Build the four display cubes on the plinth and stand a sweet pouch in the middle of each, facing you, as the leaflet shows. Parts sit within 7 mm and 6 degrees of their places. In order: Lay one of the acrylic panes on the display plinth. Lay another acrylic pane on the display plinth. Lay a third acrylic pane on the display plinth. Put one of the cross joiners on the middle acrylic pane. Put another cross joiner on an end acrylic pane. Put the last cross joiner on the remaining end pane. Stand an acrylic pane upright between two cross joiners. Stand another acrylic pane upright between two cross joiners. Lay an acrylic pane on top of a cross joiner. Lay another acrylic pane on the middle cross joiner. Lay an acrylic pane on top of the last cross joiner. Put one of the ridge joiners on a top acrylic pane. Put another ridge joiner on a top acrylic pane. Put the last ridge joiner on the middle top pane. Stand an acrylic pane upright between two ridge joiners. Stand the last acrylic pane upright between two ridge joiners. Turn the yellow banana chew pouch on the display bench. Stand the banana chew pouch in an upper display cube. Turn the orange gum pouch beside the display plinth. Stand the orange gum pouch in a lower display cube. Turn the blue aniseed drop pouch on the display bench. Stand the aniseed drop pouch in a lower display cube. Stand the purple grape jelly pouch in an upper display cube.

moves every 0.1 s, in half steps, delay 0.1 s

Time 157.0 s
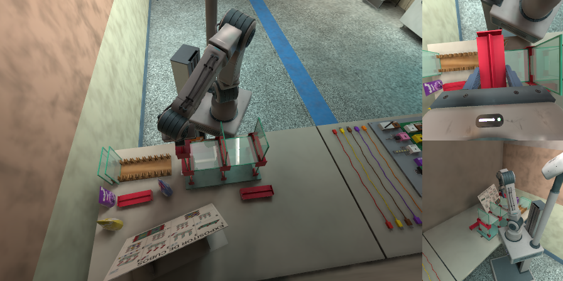C558 R469661353495591540599500514055e517581400

R500512500
R500512500
R500510500
R500510500
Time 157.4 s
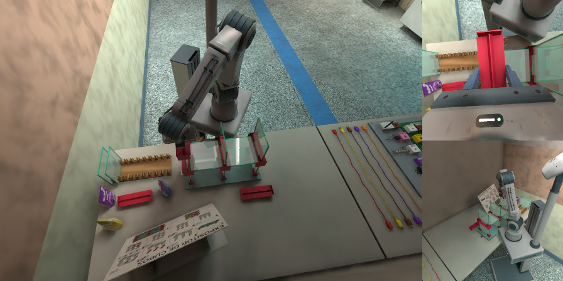C558 R469664352495591540599500514055e518581399

R500512500
R500512500
R500512500
R500508500
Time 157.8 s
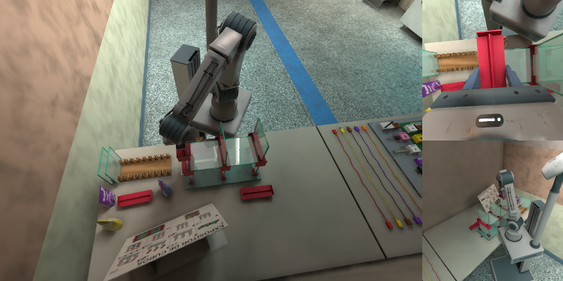C558 R469666352495591540599500514055e518582397

hold
hold
R500500500 B500500500
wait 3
R500500500500500500521
hold
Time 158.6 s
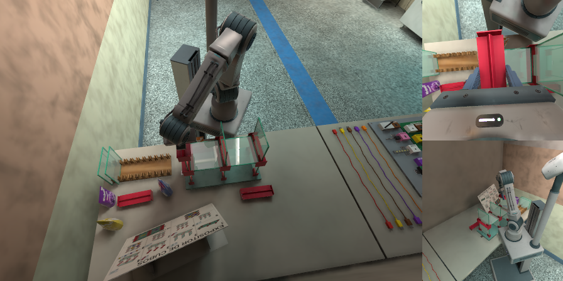C558 R469667352495591540599500514055e518582397

hold
hold
R500490500
R500468500
R500448500499498498500
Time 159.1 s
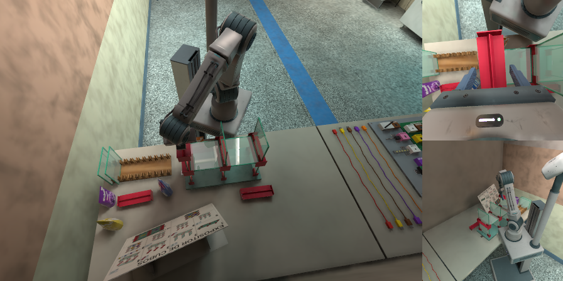C558 R469665352495591540599500514076e518581398

R504438500498496497500
R517440493497494495506
R541454483493492492500
R570470473492486491500
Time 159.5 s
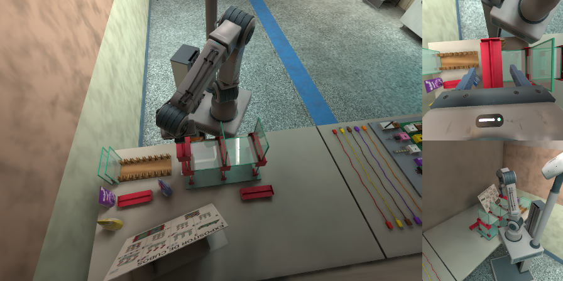C558 R470654352496592539599498516082e517580402

R597486464492480491500
R614500454493474492500
R620514451494468497500
R615526451497460502500
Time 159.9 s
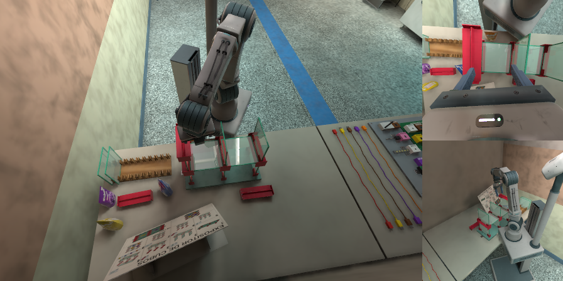C558 R488651345496594533595493530082e519579407

R607542454499454510500
R599556451503450517500
R591570454507450519500
R583580456509450520500
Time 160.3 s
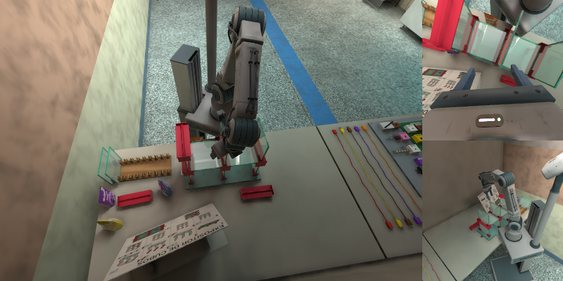C558 R513660334477593529578500562082e531582400

R576590460511454519500
R572594465511456519500
R572598469509458516500e566546450
R570600473507458512500
